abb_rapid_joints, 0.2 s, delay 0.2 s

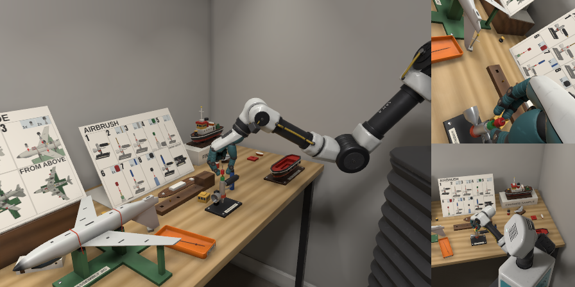R joints 27 12 92 10 -82 2, 569 -311 141, -1 -1 -100, 100 -3 -1, 17, tips 15 31 125, 24 63 125, 7 63 125, -10 40 66, -22 39 60. Torso joints 399. Base. Camera 641 625 538, -5 -95 -31, -100 5 0
MoveAbsJ [27.4,12.3,92.0,10.4,-82.0,1.8], vmax, fine, tool0;
g_MoveTo 17.4;
Set_thumb [15.0,30.6,124.6];
Set_index [23.8,62.8,125.4];
Set_middle [6.6,63.1,124.9];
Set_ring [-9.6,39.9,65.7];
Set_little [-21.6,38.8,59.6];
Set_torso [399.4];
Set_base [0.0,0.0,0.0];

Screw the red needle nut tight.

MoveAbsJ [38.0,22.3,76.3,49.4,-91.7,-49.4], vmax, fine, tool0;
Set_thumb [14.9,30.1,124.7];
Set_index [23.8,63.1,125.4];
Set_middle [6.6,63.2,124.9];
Set_ring [-9.4,39.9,64.9];
Set_little [-21.5,38.8,59.7];
